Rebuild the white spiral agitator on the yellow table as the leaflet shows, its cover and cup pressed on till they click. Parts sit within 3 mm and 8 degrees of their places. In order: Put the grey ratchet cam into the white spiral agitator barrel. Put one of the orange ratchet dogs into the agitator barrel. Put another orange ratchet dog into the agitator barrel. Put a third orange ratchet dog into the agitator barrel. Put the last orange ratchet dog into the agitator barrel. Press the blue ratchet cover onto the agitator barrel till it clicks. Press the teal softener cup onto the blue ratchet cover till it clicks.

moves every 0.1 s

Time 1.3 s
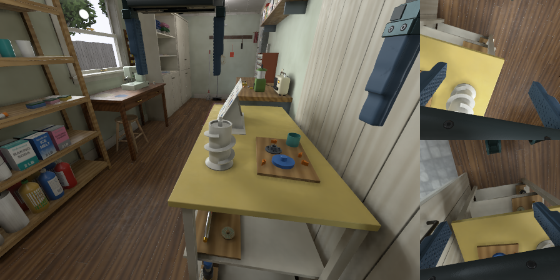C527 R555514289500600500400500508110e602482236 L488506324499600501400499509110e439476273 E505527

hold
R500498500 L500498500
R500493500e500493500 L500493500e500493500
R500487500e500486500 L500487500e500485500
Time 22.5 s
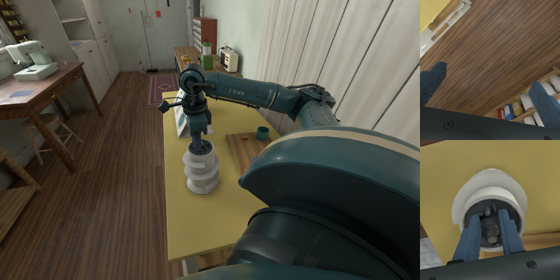C539 R489589357500600500475500597024e562550348 L415502276499600500435499424110e428472206 E450538

hold
hold
R500501500500500499510
R500501500499500499509
R500501500
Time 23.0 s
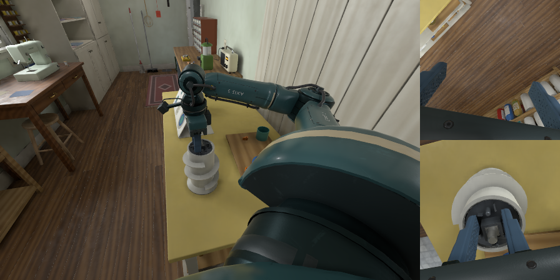C539 R489590357500600501475500597031e562550349 L415502276499600500435499424110e428472206 E450538

hold
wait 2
R500496500
R500488500
R503483501
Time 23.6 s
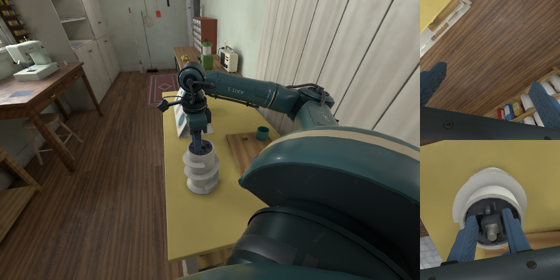C539 R489587357500600500475500597033e562549349 L415502276499600500435499424110e428472206 E450538

R509485502500501500500
R518489504500504500506
R529491506500508500500
R535496507501511500500
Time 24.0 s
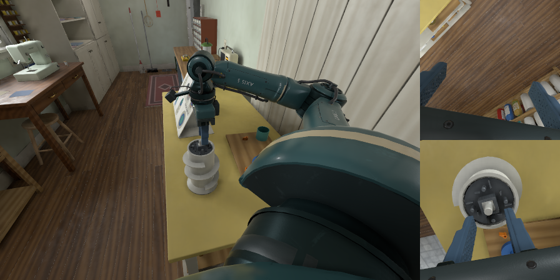C539 R496582359500600500481500598039e568546346 L415502276499600500435499424110e428472206 E450538

R537503508500513500500
R537513508500515500500
R539525509500517500500
R540536509500517500500
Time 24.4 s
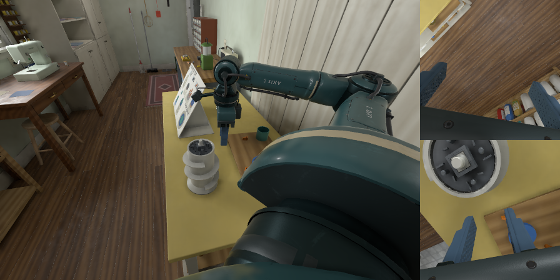C539 R513588363500600500503500600039e583537336 L415502276499600500435499424110e428472206 E450538

R540545509500516500500
R537549508501514500500
R535550508501512500500
R530546507500508500500
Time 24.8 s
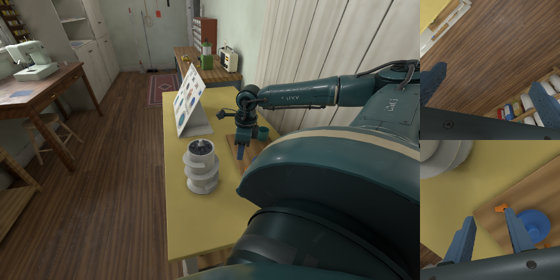C539 R529609366500600500524500597039e590530328 L415502276499600500435499424110e428472206 E450538

R523540505500504500500
R514531503501502500500
R506523501
R501514500
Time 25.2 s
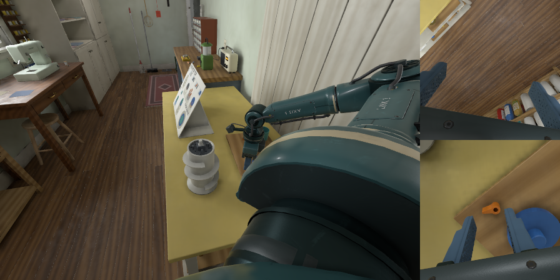C539 R535623367500600500529500596039e589530329 L415502276499600500435499424110e428472206 E450538

hold
R500501500
hold
hold
R500505500
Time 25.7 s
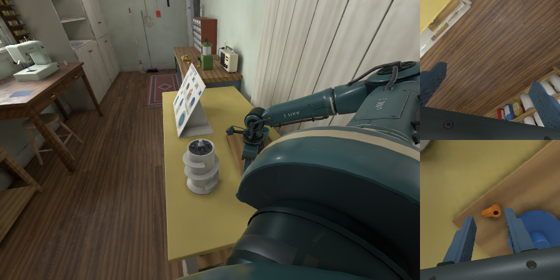C539 R535625368500600500529500596039e589531330 L415502276499600500435499424110e428472206 E450538

R500510501
R500512501
R500511500
R500509500
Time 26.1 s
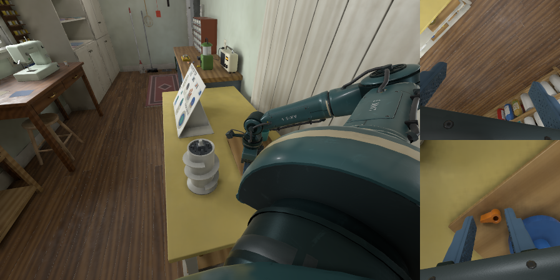C539 R535629368500600500528500596039e588533331 L415502276499600500435499424110e428472206 E450538

R500506501
hold
R500501500
R500500499500500500495
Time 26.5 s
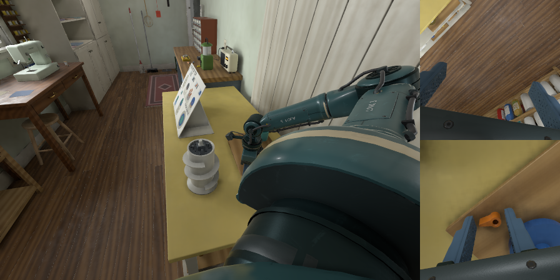C539 R535631368500600500529500596039e587533332 L415502276499600500435499424110e428472206 E450538

hold
R500500500500500499495
R500500500500500499495
hold
